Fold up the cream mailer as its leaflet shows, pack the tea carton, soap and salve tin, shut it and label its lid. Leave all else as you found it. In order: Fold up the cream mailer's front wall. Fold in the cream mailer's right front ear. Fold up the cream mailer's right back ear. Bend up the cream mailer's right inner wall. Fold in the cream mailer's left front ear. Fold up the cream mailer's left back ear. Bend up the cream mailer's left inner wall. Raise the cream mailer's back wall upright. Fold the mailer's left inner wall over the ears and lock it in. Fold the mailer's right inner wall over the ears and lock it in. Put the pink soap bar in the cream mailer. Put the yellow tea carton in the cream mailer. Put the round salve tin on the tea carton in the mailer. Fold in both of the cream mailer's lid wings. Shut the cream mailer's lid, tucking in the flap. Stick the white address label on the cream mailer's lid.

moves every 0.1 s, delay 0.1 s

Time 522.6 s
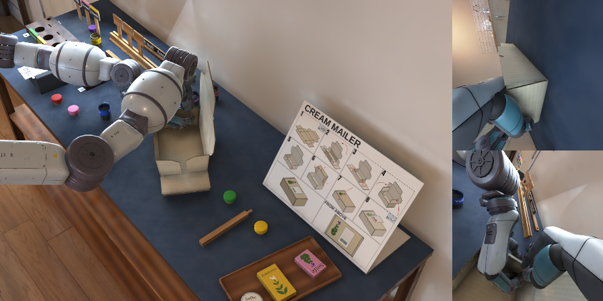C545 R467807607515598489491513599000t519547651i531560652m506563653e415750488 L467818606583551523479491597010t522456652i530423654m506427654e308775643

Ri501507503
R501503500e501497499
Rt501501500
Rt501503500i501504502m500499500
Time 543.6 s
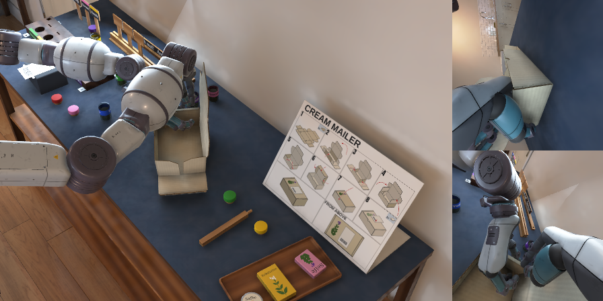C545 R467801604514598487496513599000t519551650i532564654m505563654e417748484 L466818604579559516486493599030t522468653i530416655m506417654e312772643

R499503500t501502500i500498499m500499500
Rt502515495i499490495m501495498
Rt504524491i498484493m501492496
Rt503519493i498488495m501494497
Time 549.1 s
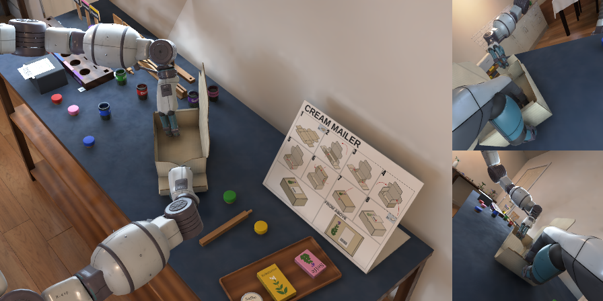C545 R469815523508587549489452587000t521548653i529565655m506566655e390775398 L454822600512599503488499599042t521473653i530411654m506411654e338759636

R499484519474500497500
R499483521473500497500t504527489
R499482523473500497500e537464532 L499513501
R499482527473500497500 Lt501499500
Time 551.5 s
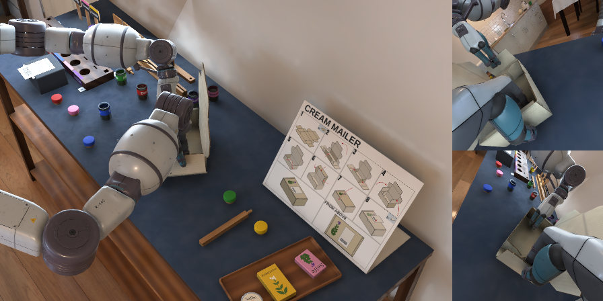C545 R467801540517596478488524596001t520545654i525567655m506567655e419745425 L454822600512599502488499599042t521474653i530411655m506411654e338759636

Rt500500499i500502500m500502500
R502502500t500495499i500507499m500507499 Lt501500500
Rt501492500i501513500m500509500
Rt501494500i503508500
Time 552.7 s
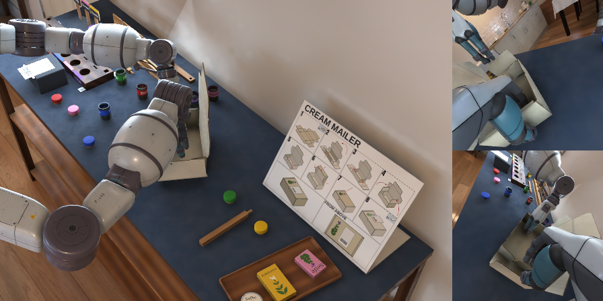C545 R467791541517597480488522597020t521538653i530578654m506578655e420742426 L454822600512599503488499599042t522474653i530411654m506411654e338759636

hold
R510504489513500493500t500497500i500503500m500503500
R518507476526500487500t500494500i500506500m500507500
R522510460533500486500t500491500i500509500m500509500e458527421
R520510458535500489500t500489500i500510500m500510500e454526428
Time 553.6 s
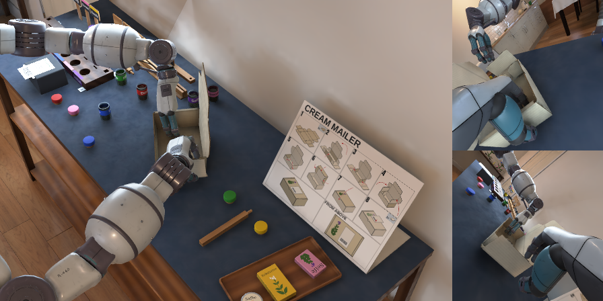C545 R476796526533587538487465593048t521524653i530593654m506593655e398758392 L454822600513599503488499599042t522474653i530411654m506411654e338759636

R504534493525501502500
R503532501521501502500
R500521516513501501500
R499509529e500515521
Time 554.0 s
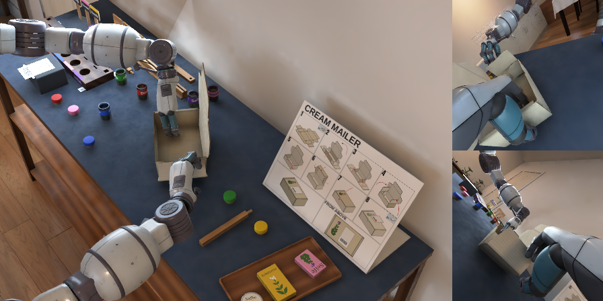C545 R477807524530571564490436576050t521523653i530593654m506594655e384779394 L454822600512599503488499599042t522474653i530411654m506411654e338759636

R498502535 Li501493502
R498501535
R497501535
R497499534
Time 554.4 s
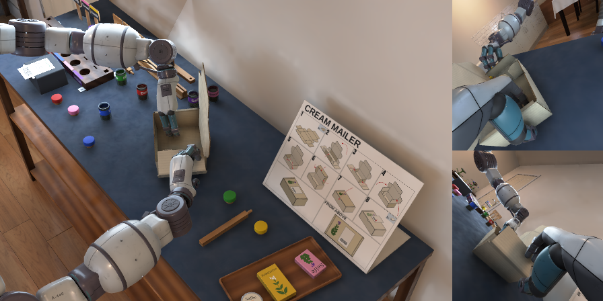C545 R475809537531568566490433573050t521523653i530593654m506594655e385783403 L454822600512599503488499599042t522473653i530411655m506411654e338759636

R497498534e511500518
R497500531497500500500i500499501m500499500e516492513
R499504521491500499500e524476503
R500508512485500498500t501503500i500499500e530462494
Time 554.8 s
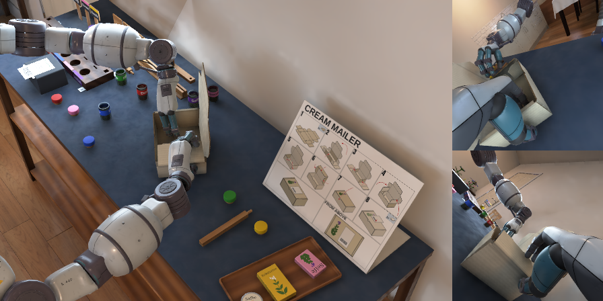C545 R473808550531569566490434574050t521523653i530593655m506593655e390783410 L454822600512599503488499599042t522473653i530411655m506411654e338759636

R501510507481501497500t501506500i500497499m500498500e534453493
R500512506480501496500t501506500e534450497 Li501493501
R500509505479502494500t501506499i500496499m500498499e532451501
R500508504479503493500i500496499m500498499e528456506
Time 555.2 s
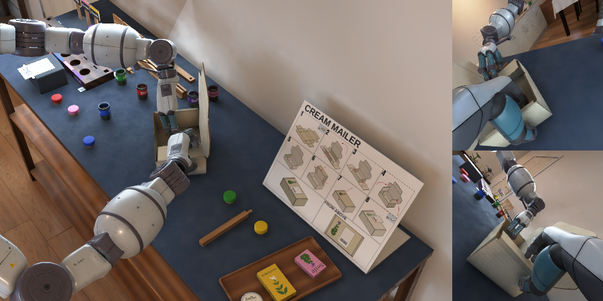C545 R473812553535581548488453588045t521526653i529591654m506591655e403766408 L454822600512599503488499599042t522473653i530411655m506411654e338759636

R499510503481503490500t500503500e518474509
R500510502484503488500
R499512502485503486500m500499500
R500513500487503483500t500503499m500498500
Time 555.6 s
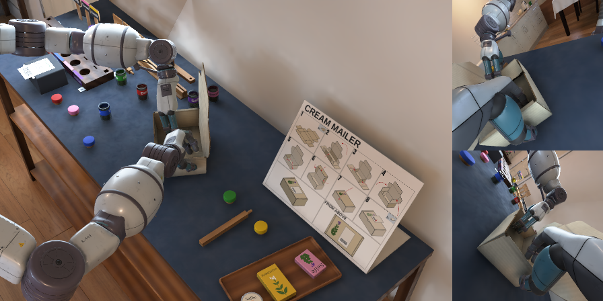C545 R473815553548584525487479597039t521530653i529588654m506590654e411755411 L454822600512599502488499599042t522473653i530411655m506411654e338759636

R500514500490503482500i500498500
R500514499495502482500t500502500
R501511498494501481500
R501511496490500479500t500501500i500498500m500499500 Li502493501
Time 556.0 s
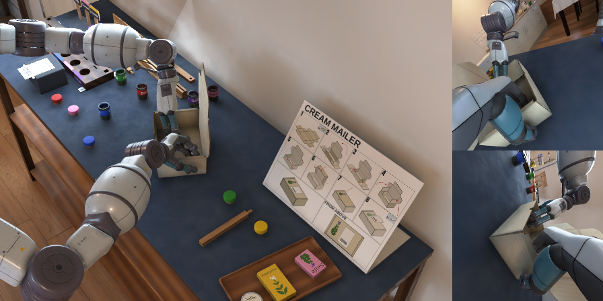C545 R473819553568573512487495599035t522533652i529588654m506588654e407764414 L454822600512599502488499599042t522473653i530411655m506411654e338759636

R502508496490500479500t500503500i500496500m500498500
R502507497495500481500t500504500
R503509498499500487500i501494500m500498500
R504513498500500493500t500505499i500492499m500497500 Li501494501
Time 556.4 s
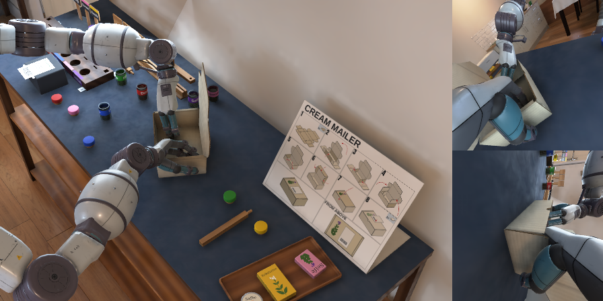C545 R473820552585552507487508599032t522535652i529589654m506586654e401773415 L454822600513599502488499599042t522473653i530410655m506411654e338759636

R506517498499500496500t500505499i500491499m500497500
R506523499t501506499i500491499m500497500 Li501495501
R506523498t500492502i500498501m500501501
R507521497t499490502
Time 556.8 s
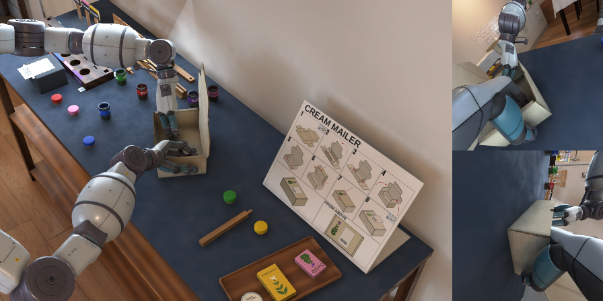C545 R473821553586551507487508599022t522540652i529583654m506583654e400775416 L454822600513599503488499599042t522473653i529410654m506411654e338759636

Rt499491501
Rt500497500i501501500 Li502495502
hold
Rt500501500
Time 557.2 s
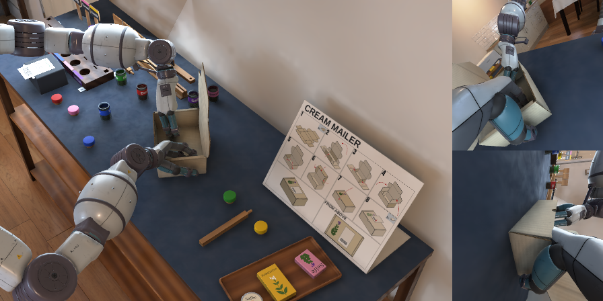C545 R472822553584553505488509599033t521530653i530584655m506584655e401774417 L454822600513599503488499599042t522473653i529411654m506411654e338759636

Rt500501500i500500499 Li503494501
Ri500499499
hold
R507514496
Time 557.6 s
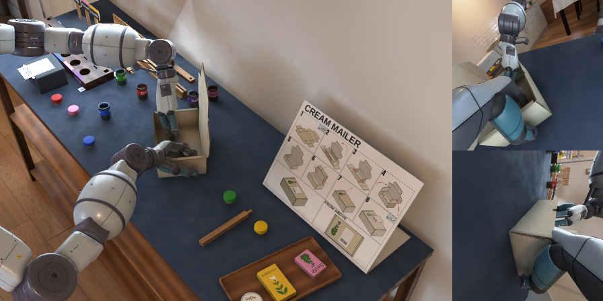C545 R472823553585553504489510599033t521531653i530585654m506584655e401775417 L454822600513599503488499599042t522473653i530411655m506411654e338759636

R507513495502498492500i500501500m500498500
R505507493503501495500m500495500 Li502495501
R503502491503504498500
R503501493503503497500m500495500
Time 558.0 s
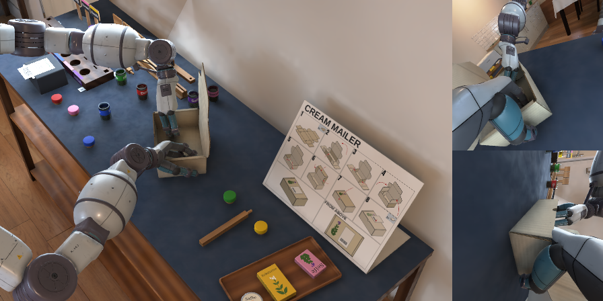C545 R472823552584554503491510599032t521531653i530587655m506582655e400775417 L454822600513599503488499599042t522473653i530410655m506411654e338759636

Rt500505499i499497499m500498499
Rt501513497i499492498m500495498
Rt502521494i500488497m500493496 Li501495501
Rt502519494i500488497m500493497
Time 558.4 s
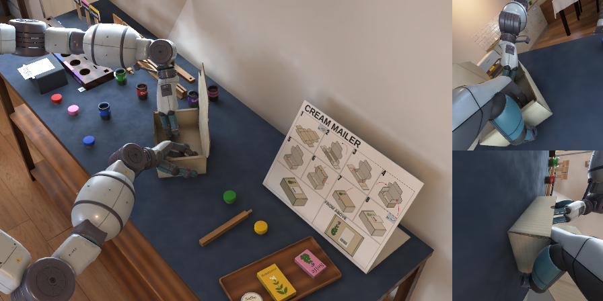C545 R473822551585553500495508600024t522537652i529583654m506580655e398777417 L454822600513599503488499599042t522473653i531411654m506411654e338759636

Rt501512496i500491498m500494498
Rm500495499
Rt501509498i500495499m500494499 Li500495502
Rt501510498i500494499
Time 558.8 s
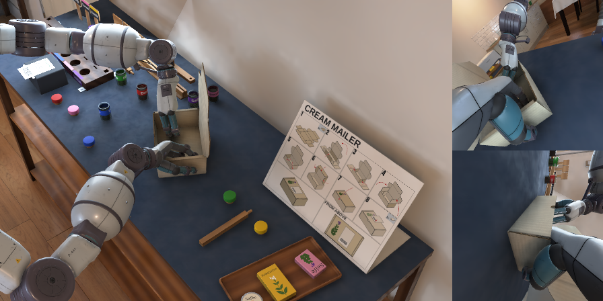C545 R473822551585553500495508600006t523548649i530575652m506575653e398778417 L454822600513599503488499599042t522473653i530410654m506411654e338759636

Rt501511497i500493499m500493499
Rt501512496i500492498m500492498 Li501495501
Rt501513495i500491497m500491497
R503506498t501514495
R504509499501499496500
R505512500502500493500
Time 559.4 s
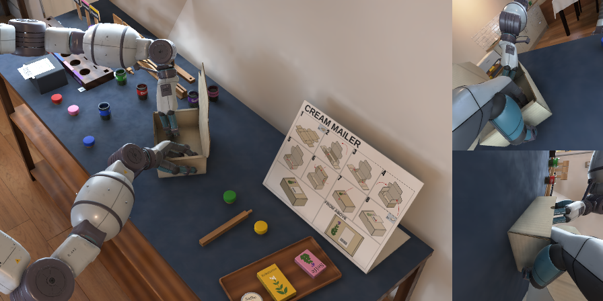C545 R472821551585553501495508600004t522548650i530573653m506573654e398778417 L454822600513599503488499599042t522473653i530411655m506411654e338759636

R505515499502500493500
R505518499502499492500
R506520498
R507521498502499491500 Li501495500
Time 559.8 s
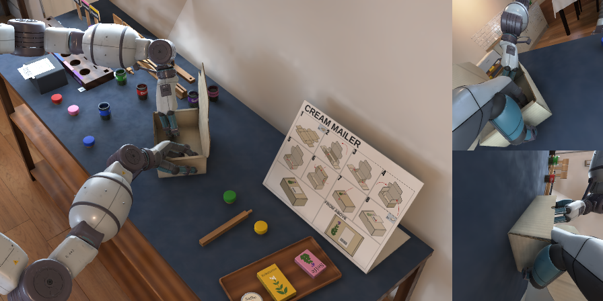C545 R472822551586551500496506600005t522547651i530572652m506573654e396780418 L454822600513599503488499599042t522473653i530411655m506411654e338759636

R507522498502499489500
R507524498
R507526498503499491500
R506528498504499492500
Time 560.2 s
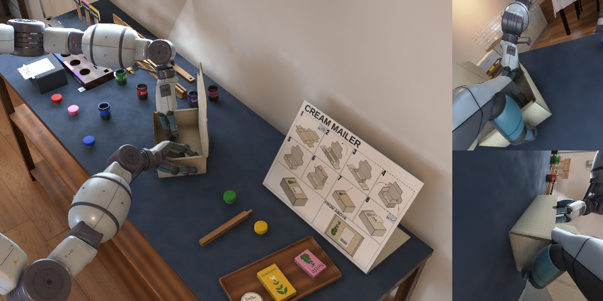C545 R473821551588548499497507600005t524547651i530572652m506573654e396780418 L453822600513599503488499599042t522473653i529410654m506411654e338759636

R506530498 Li502496502
Li503496502
R505532499
hold
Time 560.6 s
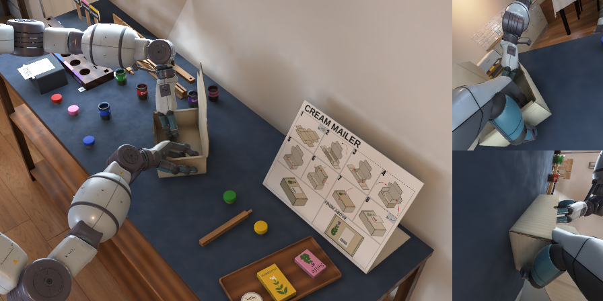C545 R473821551589545499497509600005t526548651i530573652m506573654e396780418 L453822600513599503488499599042t522473653i529410655m506411654e338759636

Li503497501
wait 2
R505532498t499510496i499494498m500495498
Rt500503499i500498499m500498499
R505531498t500499500i500501500m500501500
hold
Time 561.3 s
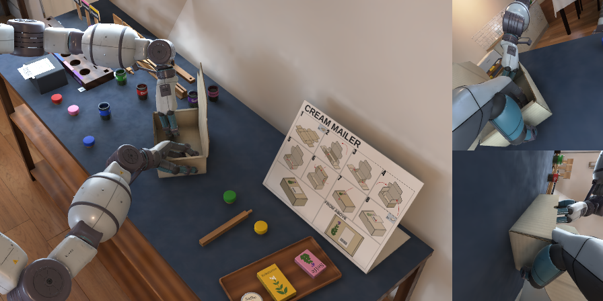C545 R473821551589546499497508600006t526547651i530573652m505573654e396781418 L454822600513599503488499599042t522473653i530411655m506411654e338759636

R505531498i500501500
hold
hold
hold
R503520498502498498500t500498500i500502500m500502500
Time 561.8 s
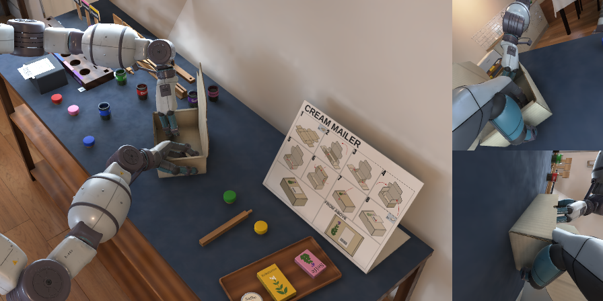C545 R473821551589546499497507600008t526546651i530575652m505574654e396781418 L454822600513599503488499599042t522473653i530411655m506411654e338759636

R502511498501497503500
R502503500500494509500t499493501i500506501m500507500
R504493501498491511500t497486501i500510501m500510500 Li501496501
R504492501499492510500t497487501i500509501e522465495
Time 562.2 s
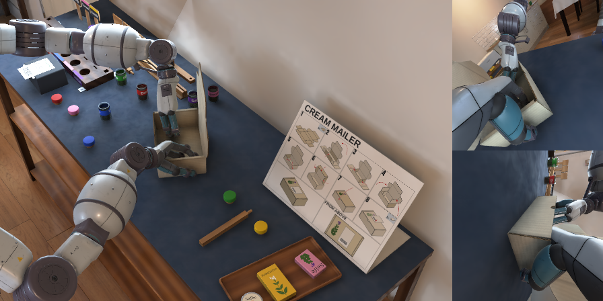C545 R473822551581558501493508599018t525541652i530579653m505580654e399777417 L454822600512599502488499599042t522473653i531411655m506411654e338759637

R502498501499496505500t497492501i500505501
Li500496500
Rt499499501 Lt499500499
hold
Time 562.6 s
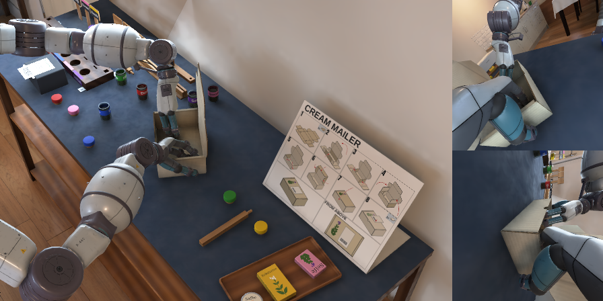C545 R473821551577564504488509599036t522530653i530587654m505586654e405767416 L454822600512599503488499599042t522474653i531411654m506411654e338759636

Li500496501
Lt500498500i499497501
R501504500 Lt501494500i499501501m500501500
R501505500 Lt501490499i500504500m500503500
Lt501489498i500505499m500503499
Lt501492499i500504500
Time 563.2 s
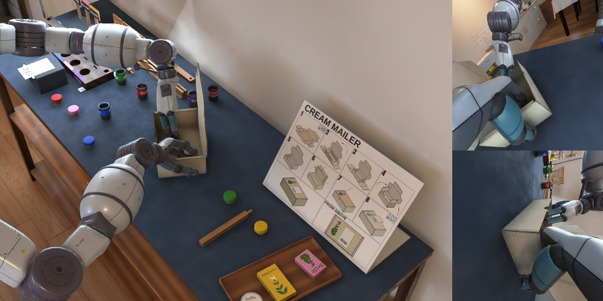C545 R473821551577564504487509599036t522530653i530587654m505586654e405768416 L454822600512599503489499599039t521472653i530411654m506413654e338759636

Lt501494499i500503500
R500503501 Lt501497500i500502501m500499501
R499503502 L498512502t501498500i500501501 B501499500
R497502503 L496512504t500498500 B503497500
R495502504 L494513506t500498500m500499500 B505494500
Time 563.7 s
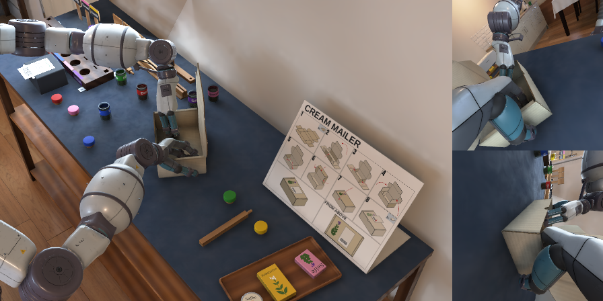C545 R473821551577564504487509599036t522530653i530587654m505586654e405768416 L454822600512599503489499599040t521472653i529411654m506413654e338759636

R493503505 L492513506t500499500i501500500 B506492500
R491504507 L490513507 B507491500
R489503508 L489512509 B508489500
R488502509 L487512510t501499500i500499501 B509488500
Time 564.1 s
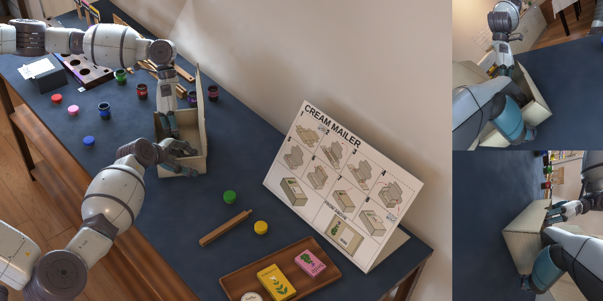C545 R473821551577564504487509599036t522530653i530587654m505586654e408769415 L454822600512599503489499599041t521473653i530411654m506412654e338759637

R488502508 L486512510 B510488500
R488502508 L486512510 B510488500
R488503509 L486512510 B510487500
R488503510 L486512510 B510487500
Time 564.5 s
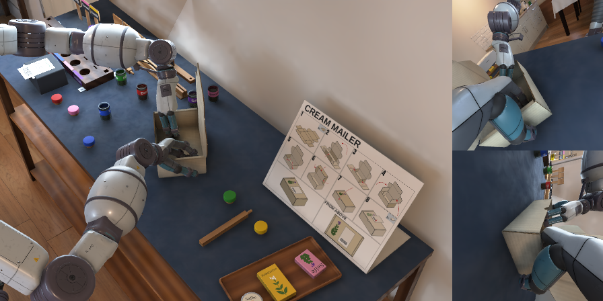C545 R473821551577564504487509599036t522530653i530587654m505586654e412772414 L454822600512599503489499599041t521473653i530411654m506412654e338759637

R488502509 L487512510 B509488500
R490502508 L488512509e488499508 B509490500
R491502507 L489512508 B507491500
R493502506 L491512507 B506492500
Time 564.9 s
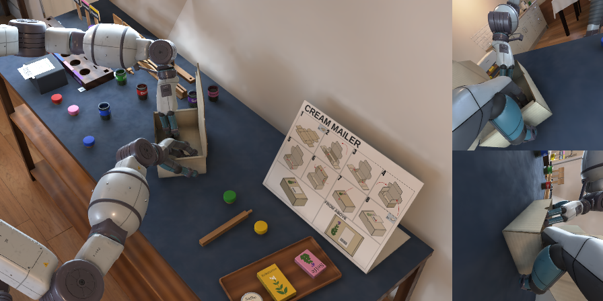C545 R473821551577564504487509599036t522530653i530587654m505586654e416774413 L454822600512599503489499599041t521473653i530411654m506412654e338759637

R495501505 L494512506 B504494500
R497501503 L496512504 B503496500
hold
L499512502
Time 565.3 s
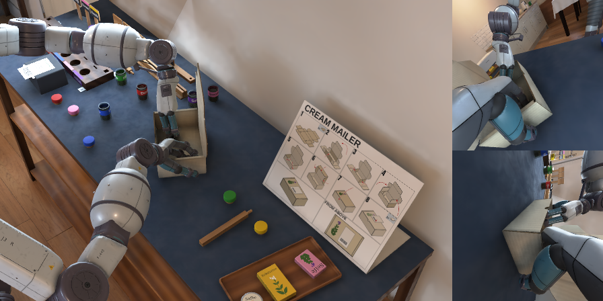C545 R473821551577564504487509599036t522530653i530587654m505586654e418776412 L454822599512599503489499599041t521473654i530411654m506412654e338758637

hold
hold
hold
R501485499 L501490503500500500500
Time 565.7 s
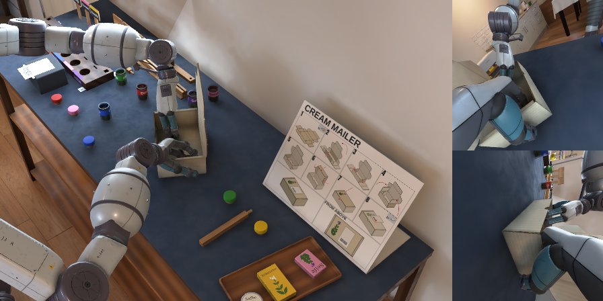C545 R473821551577564504487509599036t522530653i530587654m505586654e419776412 L454822600512599502489499599041t521473654i529411654m506412654e338758637

R501468497 L501476505t500496499i500499500
R502454494501501501500 L503457506499498500500t501488498i500506499m500504499
R499456488501503503500t500498500i499502500m500502500 L500450505497495502500t501479495i500513497m500507498e500480509
R498463477502507506500t500495500i499505500m500506500 L501452509493490505500t500502501i500499501m500500501e499482509
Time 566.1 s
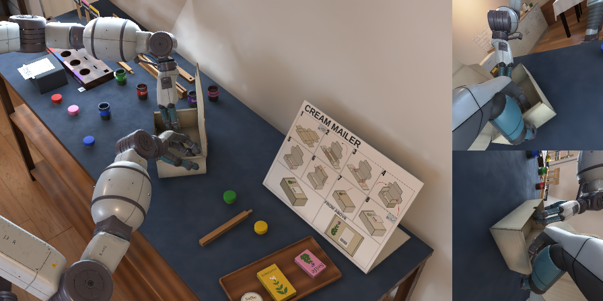C545 R473810550577564504488508599036t522530653i530587654m505586654e421771411 L454813601512599501488500599035t522468653i529412654m506413654e338756639

R498470467504510509500t500491500i500508500m500509500 L503461514489485507500t499509502i500498501m500501501
R499485454506514512500t500490500i500509500m500510500 L504478520484479511500i500500501m500503501
R502492447507517514500e486492459 L506484525480474512500
R509500444508518515500e485491459 L505490528478471513500i500504500
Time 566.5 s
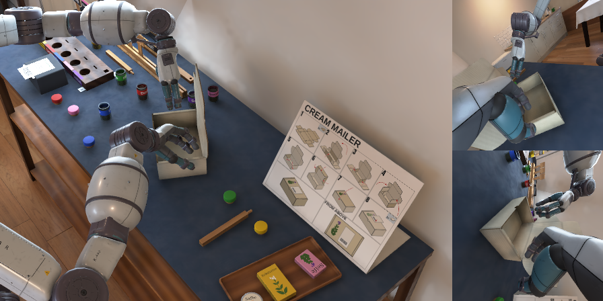C545 R472798537569572498500502600053t522521653i530595654m505595654e421766401 L455796606504599489468512594032t521469653i530415654m506417654e337750642

R519500448507518514500e487489464 L504491528478470513500t501491498i500503499m500501499
R531503454506516514500e491489473 L504493528478470514500t502480495i500508497m500504498
R543501460506515512500e496487482 L504492527478470514500t500498500i500501500m500500501
R552504463506514511500 L504494527478470514500t499503501i500498501m500499501
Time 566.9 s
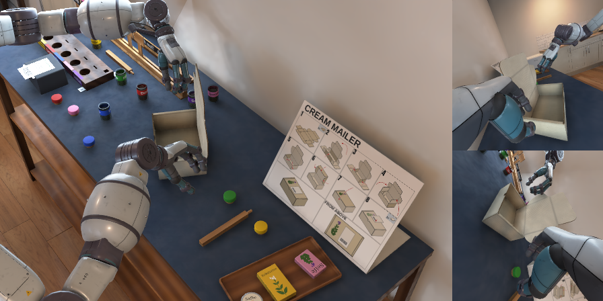C545 R479798516552585492524495597059t522518653i530598654m505598654e416762386 L456791615496591458430528566019t522461651i529422653m506420653e332752643

R556504466505513511500 L504494527478470513500t500496500i500503500m500503500
R557502466505512510500 L507495525478470513500t500502501i500499501m499500500e476504507
R556502466505512510500 L511496523479470513500t500497500i500501500m500502500
R557503466505512510500 L517497519479470513500t499506501i500497501m500498500
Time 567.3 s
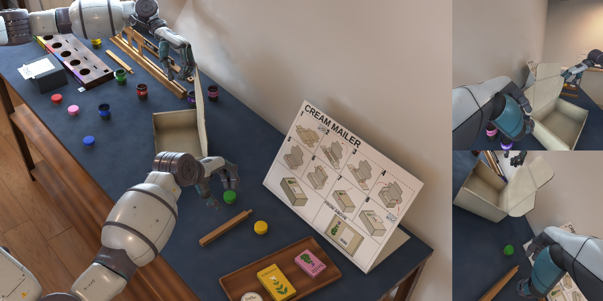C545 R500799502535593490543493590059t522518653i530598654m505598654e417757384 L459787625503573432406525522016t522459652i529423653m506422654e323754645

R558503467505512510500 L522497516479471512500
R557504466506512510500 L526498511481473512500
R557504467506512509500 L528499507483476510500
R557504466505512509500 L520499503490485506500e502495502
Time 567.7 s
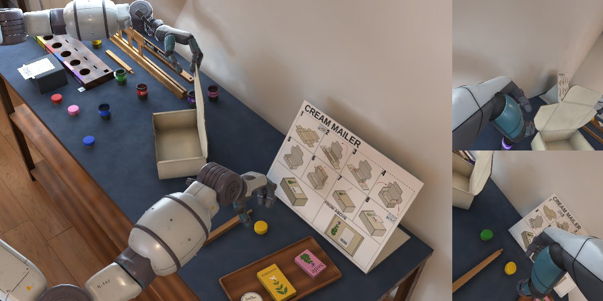C545 R523800488519598493558494581059t522518653i530598654m505598654e421755388 L468784631522553418403507479023t521464653i529420654m506420654e319755647

R555505468504512509500 Le500496501
R549510471504511508500
R541516476503509507500
R529528483502507505500
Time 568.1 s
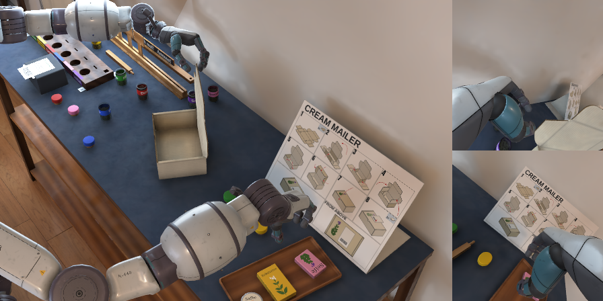C545 R545802475505600498572498570059t522518653i530598654m505598654e428752400 L473783632530547417406500466024t521464653i529420654m506420654e320753647

R519533490501504502500
R508526495500502500500
hold
hold
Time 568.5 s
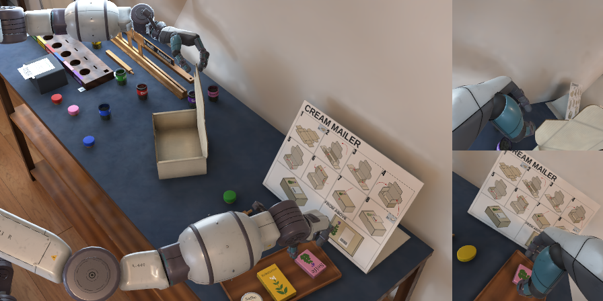C545 R554813470499600501576501565059t522518653i530598654m505598654e431753410 L473784632530547417406500466024t521464653i529420654m506420654e320753647

R499500500
hold
hold
L501499500
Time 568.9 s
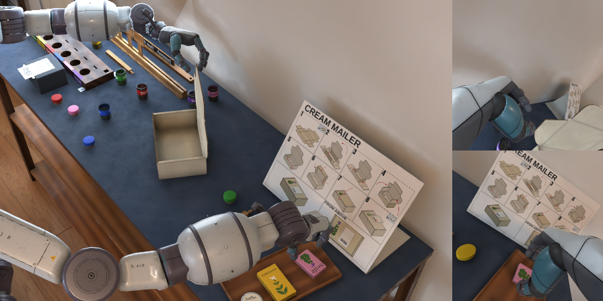C545 R553813470500600500576500565059t522518653i530598654m505598654e431753410 L473783632530547417406500466024t521464653i529420654m506420654e320753647

R500499500 L501498500
hold
hold
hold
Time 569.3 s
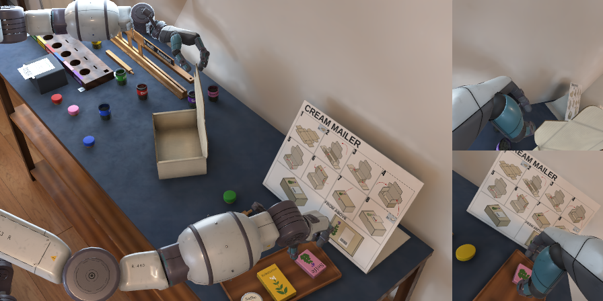C545 R554813470500600500576500565059t522518653i530598654m505598654e431753410 L473783632530547417406500466024t521464653i529420654m506420654e320753647

R501511495
R503521491500499500500e500502504
R503527491
R503523496
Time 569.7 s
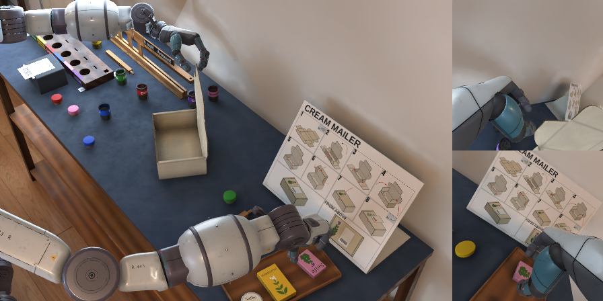C545 R554817468500600500576500565059t522518653i530598654m505598654e431754410 L473783632530547417406500466024t521464653i529420654m506420654e320753647

R500517499
R499510500t500504500i500499500m500499500 L500500500
R500504500t500507500i500495500m500495500
R500505500
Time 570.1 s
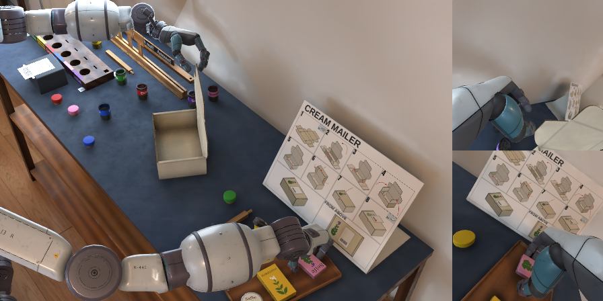C545 R555824467500600500576500565059t522518653i530598654m505598654e431755413 L473783632530547417406500466024t521464653i529420654m506420654e320753647

Ri500496500m500496500
Ri500496500m500496500
Ri500496500m500496500
Rt500505499i500496500m500496500
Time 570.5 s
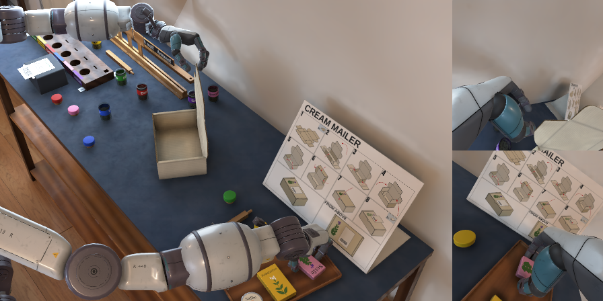C545 R554824467499600500576501565051t521521654i530593654m505593654e431755413 L473783632530547417406500466024t521464653i529420654m506420654e320753647

Ri500496500m500496500
R500502499t500501500i500496500m500501500
R500488499i500496500
R500474499t500501500i501500500m500499500
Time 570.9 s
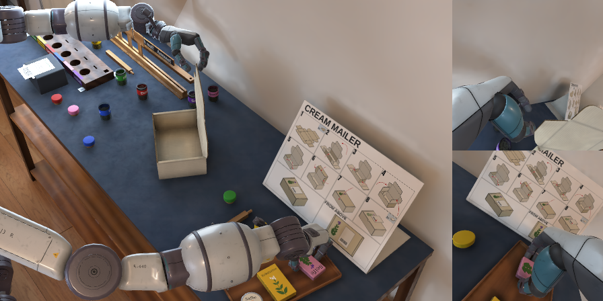C545 R555824467500600500576500565048t521522653i529590655m505590654e431755413 L473783632530547417406500466024t521464653i529420654m506420654e320753647

R501473500t500508499i500498499m500497499
R499487500t501514498i500494499m501495499
Rt501515498i500491498m501496499
Rt502512498
